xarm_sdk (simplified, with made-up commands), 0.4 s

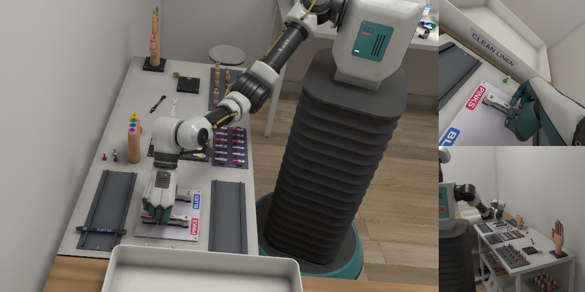R 643 -358 33, 0 0 -100, 96 29 0, 0, tips 17 35 106, 19 55 108, 7 44 67, -10 41 60, -21 40 55. Base. Camera 1289 -60 854, -75 -21 -63, -36 93 11
arm.set_servo_cartesian([643.1, -358.4, 32.9, 179.9, 0.0, 106.7])
arm.set_gripper_position(0)
arm.move_thumb(17.3, 35.3, 106.4)
arm.move_index(19.0, 55.1, 107.8)
arm.move_middle(6.5, 43.8, 67.5)
arm.move_ring(-9.7, 40.9, 60.5)
arm.move_little(-21.3, 40.2, 55.0)
base.move(0.0, 0.0, 0.0)

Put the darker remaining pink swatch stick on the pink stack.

arm.set_servo_cartesian([643.3, -358.4, 23.7, 179.9, 0.0, 106.7])
arm.move_thumb(17.4, 34.2, 106.4)
arm.move_index(19.0, 56.1, 107.7)
arm.move_middle(6.5, 43.8, 67.4)
arm.move_ring(-9.9, 40.4, 60.9)
arm.move_little(-21.4, 40.2, 55.8)
